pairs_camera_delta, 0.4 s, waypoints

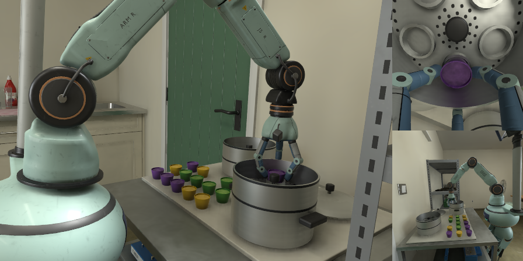R 213 109 805, -3 98 19, -66 -17 73, 55, tips 0 -35 147, 25 16 148, -36 20 147. Base. Camera 394, 3 -98 -19

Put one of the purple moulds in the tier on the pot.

position x=+0 y=-17 z=-2 rotation rx=+0.0 ry=+0.5 rz=+0.1 grip=+14 thumb thumb_x=+0 thumb_y=-6 thumb_z=+0 index index_x=+12 index_y=+6 index_z=-1 middle middle_x=-4 middle_y=+3 middle_z=+0 | base forward=+0 left=+0 turn_left=+0.0
